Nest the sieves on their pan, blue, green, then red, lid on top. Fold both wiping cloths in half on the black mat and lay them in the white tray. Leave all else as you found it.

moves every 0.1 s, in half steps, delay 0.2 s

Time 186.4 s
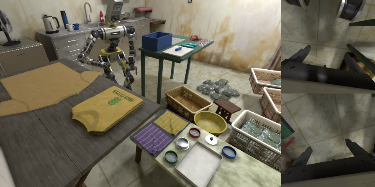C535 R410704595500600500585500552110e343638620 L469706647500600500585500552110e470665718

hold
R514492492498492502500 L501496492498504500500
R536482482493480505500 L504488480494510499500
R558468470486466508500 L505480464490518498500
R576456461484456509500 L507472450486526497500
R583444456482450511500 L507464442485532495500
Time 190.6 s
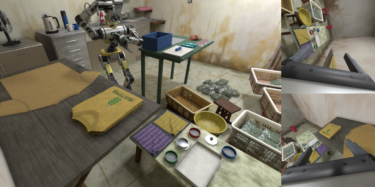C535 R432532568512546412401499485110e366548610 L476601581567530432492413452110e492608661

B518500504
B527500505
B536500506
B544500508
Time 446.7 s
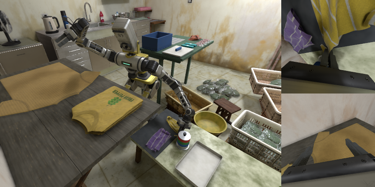C535 R360566495425546453446499584110e371582571 L574750455460585464591542498004e574676538

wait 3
L523496494
hold
L526498493498496491500
hold
L526496493
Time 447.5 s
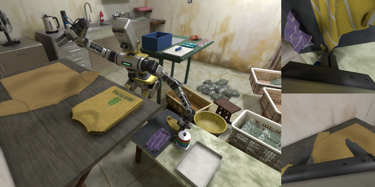C535 R360566495425546453446499584110e371582571 L574750455459584465590543498004e575676538

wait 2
L528496493
hold
L530496491
hold
L532496492
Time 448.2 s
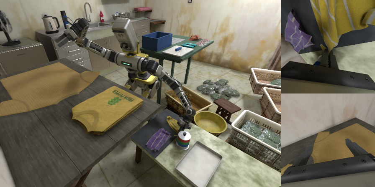C535 R360566495425546453446499584110e371582571 L575750455459584465590543497004e575676537

hold
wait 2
L532496490
L534496490
hold
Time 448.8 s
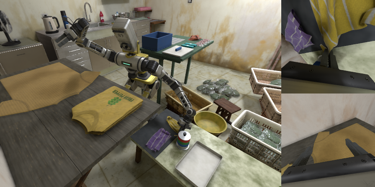C535 R360566495425546453446499584110e371582571 L575750455458584466590544497004e575676537

L534496490
L536496490
hold
hold
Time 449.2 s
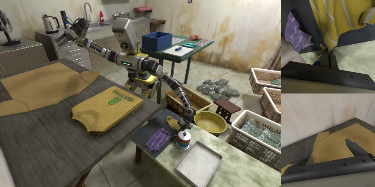C535 R360566495425546453446499584110e371582571 L575750455458584466590544497004e575676536

L536496490
L538496491
L539496489
L539496489
L541496489
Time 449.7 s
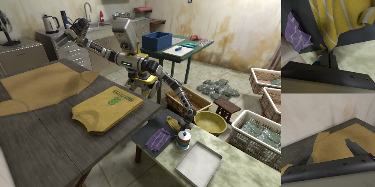C535 R360566495425546453446499584110e371582571 L576750455457584466589545496004e575676536

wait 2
L541496489
hold
L543496490
hold
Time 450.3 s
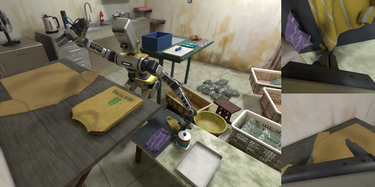C535 R360566495425546453446499584110e371582571 L576750455456583466589545496005e575676535

L543496490
L545496490
hold
L545494488
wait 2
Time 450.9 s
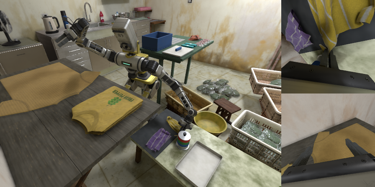C535 R360566495425546453446499584110e371582571 L576750455456583466589545496005e575676535

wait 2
L545496490
L547496488
hold
L547494488
hold
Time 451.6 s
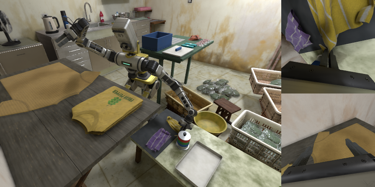C535 R360566495425546453446499584110e371582571 L577750455456583467589546496005e575676534

hold
L547496488
hold
hold
L547494488
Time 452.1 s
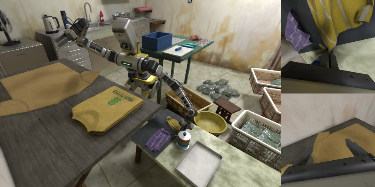C535 R360566495425546453446499584110e371582571 L577750455456583467589546496005e575676534

L549494489
hold
hold
L547492488
hold
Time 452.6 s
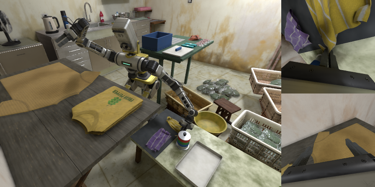C535 R360566494425546453446499584110e371582571 L578750455456583467589545496005e575676534

L547492488
L547492488
hold
hold
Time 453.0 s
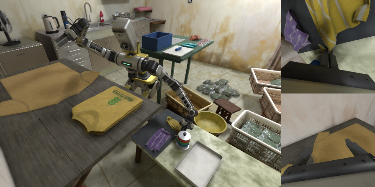C535 R360566495425546453446499584110e371582571 L578750455456583467589545496005e575676534

L545492488
L547492488
hold
L547492488
L547492488
L547492488
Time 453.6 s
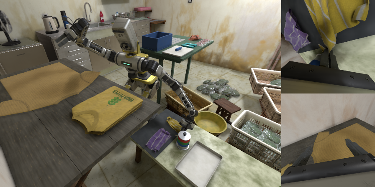C535 R360566495425546453446499584110e371582571 L579750455456583467589545496005e575676534

L547492488
L547492488
L547492488
hold
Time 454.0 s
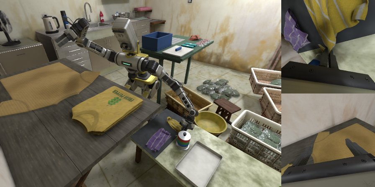C535 R360566495425546453446499584110e371582571 L579750455456583467589545496005e575676533

hold
L547492488
hold
L549492489
hold
L549492489
L551492489
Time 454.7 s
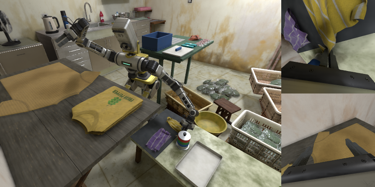C535 R360566495425546453446499584110e371582571 L579750455456583467589545495005e575676533

hold
L551492489
hold
L551492487
L553492487
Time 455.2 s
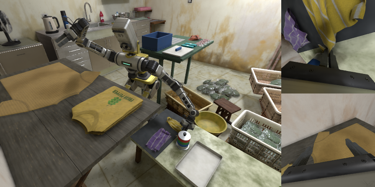C535 R360566495425546453446499584110e371582571 L580750455455583467589546495005e575676532

hold
hold
hold
L553492489
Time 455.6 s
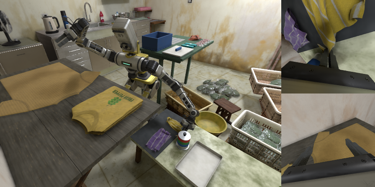C535 R360566495425546453446499584110e371582571 L580750455455583467589546495005e575676532

hold
L553490487
hold
hold
hold
hold
hold
hold
hold
hold
L555490488
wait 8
L555490488
hold
hold
L555490488
hold
hold
L556490492
L555490498
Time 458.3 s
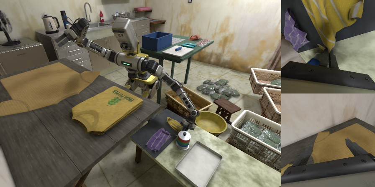C535 R360566495425546453446499584110e371582571 L581750455454583467588547495005e576675531

L555490502
L554492504
L554492506
L553492508
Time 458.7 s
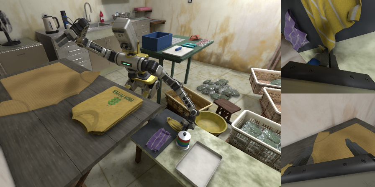C535 R360566494425546453446499584110e371582571 L581750456455583466589546495005e576675533

L551492511
L548492513
L548494515
L548494517
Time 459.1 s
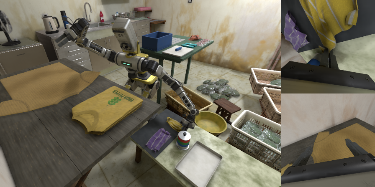C535 R360566494425546453446499584110e371582571 L581750457456583465589545495005e575675535

L545494519
L543494520
hold
hold
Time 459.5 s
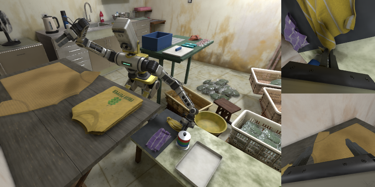C535 R360566494425546453446499584110e371582571 L581750458457583464589545495004e575675537

hold
L545494508
L546494504
L547494500
L547494499
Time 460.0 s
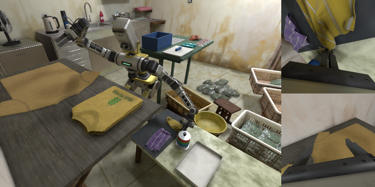C535 R360566494425546453446499584110e371582571 L581750459457583464589544495004e575675538

L548494495
L546494492
L546492492
L547492488
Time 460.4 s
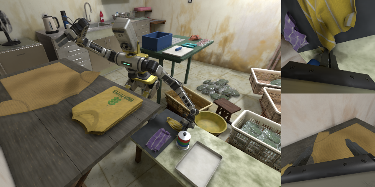C535 R360566494425546453446499584110e371582571 L582750458456583465589545495005e575675535

L547492486
L546492484
L544490482
L544490480
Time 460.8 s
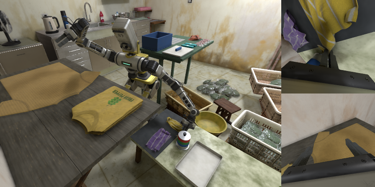C535 R360566494425546453446499584110e371582571 L582750456456583466589545495005e576675533

L543490477
L543488477
L540488479
hold
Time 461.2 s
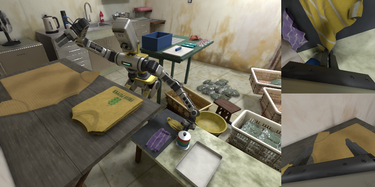C535 R360566494425546453446499584110e371582571 L582750454456584467589545495004e576675531

hold
hold
L542488483
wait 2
L544488484
L544488482
L544488482
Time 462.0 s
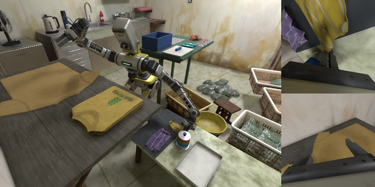C535 R360566494425546453446499584110e371582571 L582751454456584468589545495004e576675531

hold
L535488488
hold
hold
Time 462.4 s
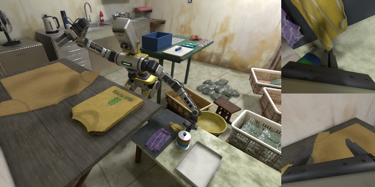C535 R360566494425546453446499584110e371582571 L588749451462585463592540498003e577674530

R498500502 L498500502
hold
R500500500 L500500500
R502500498
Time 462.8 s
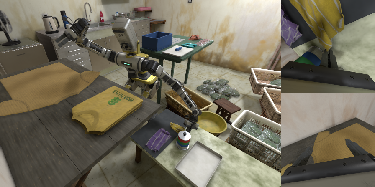C535 R360566495425546453446499584110e371582571 L588749452463585463592539499003e577674531

L498496502
L493480505
L488468512502500498500
L476466518503502494500
